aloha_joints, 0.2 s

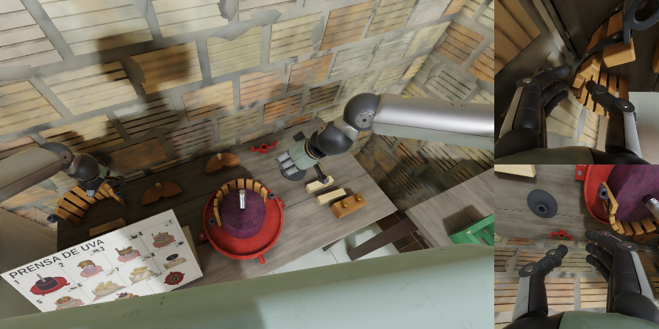R joints 72 59 -92 121 -56 -29 24, 501 -205 269, 37 19 -91, -46 89 0, 28, tips 0 -24 145, 23 22 147, 0 22 147, -23 22 147. L joints 59 51 -91 73 -46 -37 91, 604 475 129, 33 35 -88, -93 25 -25, 26, tips 0 23 145, 23 -20 147, 0 -20 147, -23 -20 147. Torso joints 919. Base. Camera 125 -10 873, 54 -8 -84, -15 -99 0
[1.033, 0.896, -1.580, 1.275, -0.804, -0.638, 1.590, 0.21, 0.000, 0.023, 0.145, 0.023, -0.020, 0.147, 0.000, -0.020, 0.147, -0.023, -0.020, 0.147, 1.258, 1.036, -1.612, 2.113, -0.969, -0.509, 0.414, 0.22, 0.000, -0.024, 0.145, 0.023, 0.022, 0.147, 0.000, 0.022, 0.147, -0.023, 0.022, 0.147, 0.919, 0.000, 0.000, 0.000]

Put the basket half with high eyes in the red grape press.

[1.027, 0.879, -1.610, 1.246, -0.764, -0.626, 1.585, 0.13, 0.000, 0.018, 0.145, 0.023, -0.015, 0.147, 0.000, -0.015, 0.147, -0.023, -0.015, 0.147, 1.257, 1.036, -1.613, 2.113, -0.968, -0.510, 0.414, 0.22, 0.000, -0.024, 0.145, 0.023, 0.021, 0.147, 0.000, 0.022, 0.147, -0.023, 0.023, 0.147, 0.920, 0.000, 0.000, 0.000]
